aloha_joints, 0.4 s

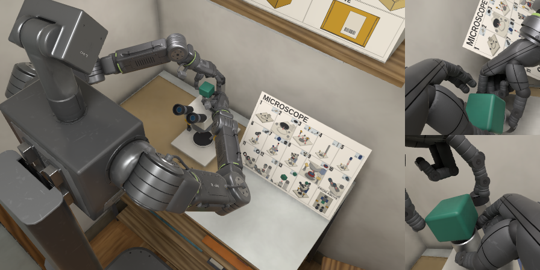R joints 35 15 -58 69 63 -8 42, 590 77 246, 8 90 -44, 99 -3 12, 17, tips 13 19 104, 12 60 105, 5 38 53, -9 36 47, -18 35 42. L joints 48 27 -51 87 51 -64 -2, 592 78 301, 4 1 -100, -72 69 -2, 64, tips 12 0 104, 20 -77 105, 5 -77 105, -8 -34 56, -18 -33 50. Torso joints 928. Base. Camera -182 -554 1278, 47 40 -78, 64 -76 0
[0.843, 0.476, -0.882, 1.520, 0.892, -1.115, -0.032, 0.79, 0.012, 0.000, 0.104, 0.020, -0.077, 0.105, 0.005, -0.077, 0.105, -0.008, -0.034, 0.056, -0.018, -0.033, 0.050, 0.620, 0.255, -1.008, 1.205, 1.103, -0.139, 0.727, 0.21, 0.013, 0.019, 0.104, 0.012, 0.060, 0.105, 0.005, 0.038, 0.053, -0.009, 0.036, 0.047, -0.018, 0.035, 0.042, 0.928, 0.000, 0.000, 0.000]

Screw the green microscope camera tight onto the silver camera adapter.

[0.786, 0.446, -0.865, 1.603, 0.600, -1.202, 0.383, 0.77, 0.013, -0.003, 0.105, 0.020, -0.077, 0.105, 0.005, -0.077, 0.105, -0.009, -0.034, 0.055, -0.018, -0.033, 0.050, 0.620, 0.255, -1.009, 1.204, 1.103, -0.139, 0.727, 0.03, 0.014, 0.050, 0.091, 0.018, 0.030, 0.093, 0.005, 0.038, 0.053, -0.009, 0.035, 0.047, -0.018, 0.035, 0.042, 0.928, 0.000, 0.000, 0.000]
